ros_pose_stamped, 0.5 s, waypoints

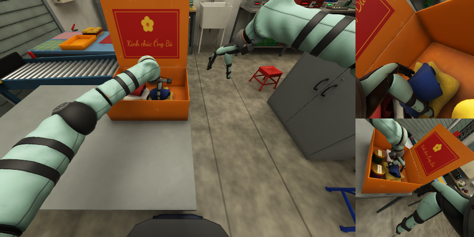R 665 -163 222, 0 0 -100, 74 67 0, 81, tips 13 -8 104, 18 86 105, 3 87 106. L 736 98 58, -7 0 -100, -100 1 7, 81, tips 12 11 103, 18 -89 104, 3 -89 105. Base. Head 0 36. Camera 215 -1 471, 64 0 -77, 0 -100 0
right_pose: {position: {x: 0.6654, y: -0.1630, z: 0.2220}, orientation: {x: -0.408, y: -0.913, z: 0.000, w: 0.000}}
right_gripper: {position: 0.0806}
right_thumb: {thumb_x: 0.0127, thumb_y: -0.0077, thumb_z: 0.1041}
right_index: {index_x: 0.0182, index_y: 0.0862, index_z: 0.1053}
right_middle: {middle_x: 0.0031, middle_y: 0.0865, middle_z: 0.1057}
left_pose: {position: {x: 0.7357, y: 0.0976, z: 0.0583}, orientation: {x: 0.705, y: -0.709, z: -0.026, w: 0.025}}
left_gripper: {position: 0.0806}
left_thumb: {thumb_x: 0.0125, thumb_y: 0.0105, thumb_z: 0.1031}
left_index: {index_x: 0.0177, index_y: -0.0893, index_z: 0.1041}
left_middle: {middle_x: 0.0030, middle_y: -0.0888, middle_z: 0.1053}
base: {forward: 0.0000, left: 0.0000, turn_left: 0.000}
head: {pan: 0.001, tilt: 0.621}

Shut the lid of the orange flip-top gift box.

right_pose: {position: {x: 0.6654, y: -0.1632, z: 0.2219}, orientation: {x: -0.408, y: -0.913, z: 0.000, w: 0.000}}
right_thumb: {thumb_x: 0.0128, thumb_y: -0.0078, thumb_z: 0.1045}
right_index: {index_x: 0.0181, index_y: 0.0861, index_z: 0.1054}
left_pose: {position: {x: 0.7243, y: 0.1071, z: 0.1654}, orientation: {x: 0.679, y: -0.734, z: -0.002, w: 0.000}}
left_thumb: {thumb_x: 0.0125, thumb_y: 0.0101, thumb_z: 0.1032}
left_index: {index_x: 0.0176, index_y: -0.0895, index_z: 0.1041}
left_middle: {middle_x: 0.0030, middle_y: -0.0891, middle_z: 0.1053}
base: {forward: 0.0000, left: -0.0001, turn_left: 0.000}
